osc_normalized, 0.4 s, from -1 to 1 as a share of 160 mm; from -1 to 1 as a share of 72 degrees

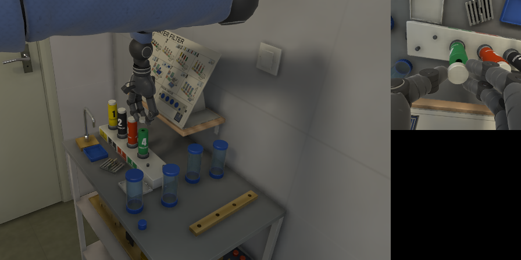R 814 -178 222, 8 -1 -100, 40 92 2, 22, tips 0 -22 176, 15 23 177, -15 22 178. Base. Camera -123 -708 814, 81 28 -51, 37 -92 8

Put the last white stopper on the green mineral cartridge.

[0.005, 0.004, 0.001, 0.000, 0.000, 0.000, 0.91, 0.000, 0.000, 0.000, 0.000, 0.000, 0.000, 0.000, 0.000, 0.000, 0.000, 0.000, 0.000]
